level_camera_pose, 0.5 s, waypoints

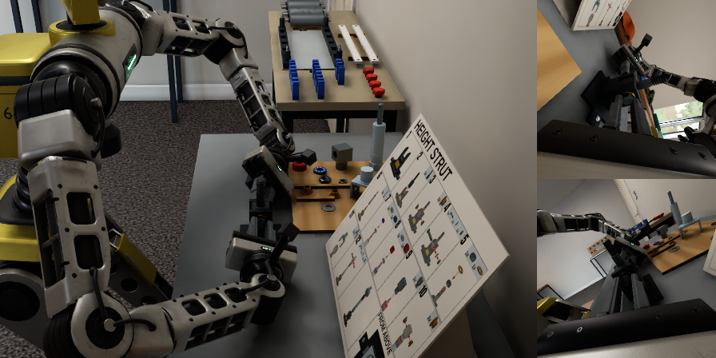R -15 612 988, -2 0 100, 95 31 2, 18. L -19 613 1074, -18 12 -98, -55 -83 -1, 16. Base. Camera 669, 0 46 89, 100 0 0
R496653497498500600595531502018 L495653518482512402445417499016 B500500500

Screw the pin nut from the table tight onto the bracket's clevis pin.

R496653497498503600579562500008 L496654518488519402418442499000
